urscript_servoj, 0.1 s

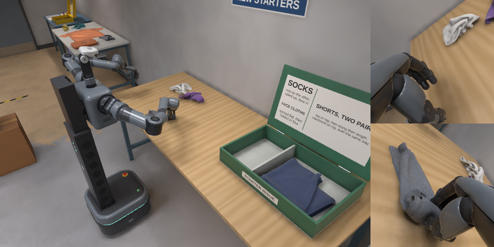R joints 34 76 -45 123 89 -45 -19, 508 -162 28, 3 8 -100, 43 90 8, 5, tips 18 42 120, 25 64 124, 6 64 124, -14 58 121. L joints 74 118 -77 139 73 -51 56, 494 343 184, 0 0 -100, -100 -8 0, 47, tips 16 -15 124, 26 -78 125, 6 -78 124, -15 -78 121. Torso joints 569. Base. Camera -362 -1563 1076, 48 67 -56, 79 -61 -6
servoj([0.5906, 1.3255, -0.7782, 2.1382, 1.5539, -0.7848, -0.3359]) # right
rq_move(241) # right
set_thumb([0.018, 0.042, 0.120]) # right
set_index([0.025, 0.064, 0.124]) # right
set_middle([0.006, 0.064, 0.124]) # right
set_ring([-0.014, 0.058, 0.121]) # right
servoj([1.2963, 2.0530, -1.3414, 2.4332, 1.2661, -0.8844, 0.9860]) # left
rq_move(131) # left
set_thumb([0.016, -0.015, 0.124]) # left
set_index([0.026, -0.078, 0.125]) # left
set_middle([0.006, -0.078, 0.124]) # left
set_ring([-0.015, -0.078, 0.121]) # left
set_torso([0.569])
set_base([0.000, 0.000, 0.0000])

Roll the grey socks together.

servoj([0.6856, 1.2901, -0.8206, 2.1296, 1.4984, -0.9274, -0.2487]) # right
rq_move(255) # right
set_thumb([0.022, 0.071, 0.104]) # right
set_index([0.023, 0.041, 0.115]) # right
set_middle([0.006, 0.051, 0.119]) # right
set_ring([-0.014, 0.057, 0.121]) # right
servoj([1.2968, 2.0537, -1.3412, 2.4339, 1.2669, -0.8844, 0.9857]) # left
rq_move(130) # left
set_thumb([0.017, -0.016, 0.124]) # left
set_index([0.027, -0.078, 0.125]) # left
set_middle([0.006, -0.079, 0.124]) # left
set_ring([-0.015, -0.079, 0.121]) # left
set_base([0.000, 0.000, 0.0006])
